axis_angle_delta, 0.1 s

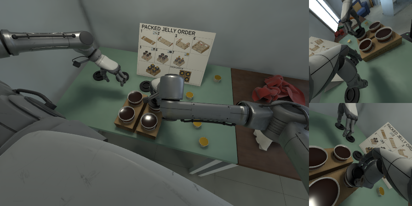R 449 207 128, 0 0 -100, 71 70 0, 42, tips 14 21 134, 26 79 135, 7 79 135, -12 47 60. L 450 460 110, 0 0 -100, -28 96 0, 68, tips 12 -9 134, 25 -93 135, 7 -93 135, -10 -44 71. Base. Head 28 57. Camera 116 37 667, 48 26 -84, 47 -88 0

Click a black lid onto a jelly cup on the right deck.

right position: 0.0 0.0 0.0; rotation: 0.24 0.86 0.44 0.1; gripper: 2.7; thumb: -0.1 1.2 -0.2; index: -0.1 -0.3 0.0; middle: -0.1 -0.6 -0.2; ring: 0.0 0.0 0.0
left position: 3.0 1.8 -0.4; rotation: 0.02 -0.04 1.00 8.5; gripper: 6.1; thumb: 0.1 -0.4 0.0; index: 0.0 0.2 0.0; middle: 0.0 0.3 0.0; ring: -0.1 0.0 0.0
base: 0.0 0.0 0.0
